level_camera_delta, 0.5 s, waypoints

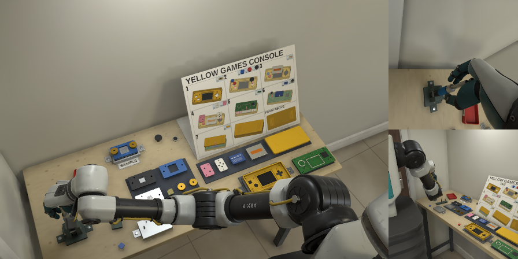R -317 1053 480, 0 100 -1, -98 0 20, 27, tips 15 26 124, 24 67 126, 6 68 125, -10 40 66, -21 39 59. Base. Camera 1993, 3 80 60, 100 -4 0

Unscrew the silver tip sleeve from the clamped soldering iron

R499501499501601499499t500500500i500500500m500500500r500500500l501500500 B500500500
